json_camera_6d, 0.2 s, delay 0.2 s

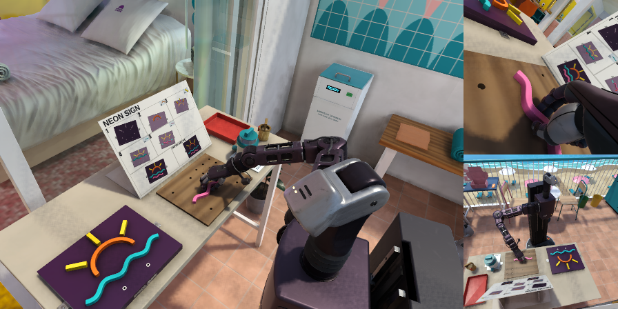R -71 128 1083, -24 74 63, -97 -19 -15, 17, tips 13 41 102, 18 71 105, 3 71 105, -7 27 56, -16 28 52. Base. Camera 812, 8 -77 -64
{"arm": {"position": [-0.071, 0.128, 1.083], "rotation": [-0.009, 0.642, -0.767, -0.971, -0.188, -0.146], "gripper": 0.017, "thumb": [0.013, 0.041, 0.102], "index": [0.018, 0.071, 0.105], "middle": [0.003, 0.071, 0.105], "ring": [-0.007, 0.027, 0.056], "little": [-0.016, 0.028, 0.052]}, "base": [0.000, 0.000, 0.000]}

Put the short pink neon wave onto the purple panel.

{"arm": {"position": [-0.071, 0.128, 1.083], "rotation": [-0.009, 0.642, -0.767, -0.971, -0.188, -0.145], "gripper": 0.000, "thumb": [0.015, 0.048, 0.098], "index": [0.018, 0.058, 0.105], "middle": [0.003, 0.059, 0.105], "ring": [-0.008, 0.027, 0.057], "little": [-0.016, 0.028, 0.052]}, "base": [0.000, 0.000, 0.001]}
